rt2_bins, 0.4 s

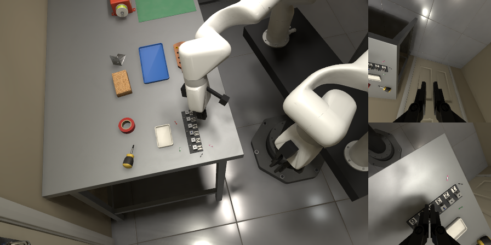R 584 4 83, 3 31 -95, 67 69 25, 2. L 460 303 184, 42 7 -91, -18 98 0, 13. Camera 759 496 1042, -10 -45 -89, -93 36 -8

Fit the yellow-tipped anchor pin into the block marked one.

0 145 164 126 87 97 159 249 128 128 128 128 128 128 218
